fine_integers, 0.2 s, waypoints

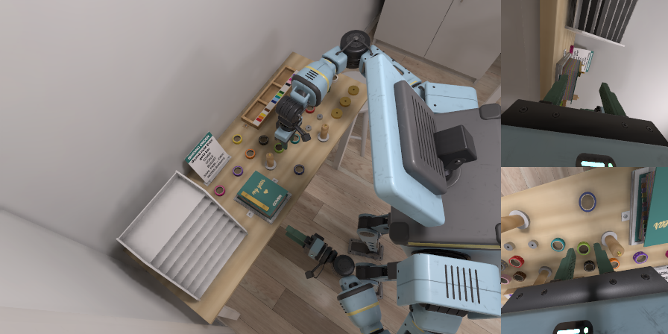R 487 -243 125, 1 0 -100, 43 90 1, 35. L 436 88 70, 91 -42 1, 0 2 100, 60. Base. Camera 417 404 1224, 16 -42 -89, -98 -18 -9
48718,-24278,12469,6868,30572,60,3497,43589,8754,7024,13645,8874,8709,5952,0,0,0

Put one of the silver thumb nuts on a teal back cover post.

46043,-29769,11969,6889,30610,-7,3497,43590,8753,7016,13643,8885,8716,5952,-9,19,-1
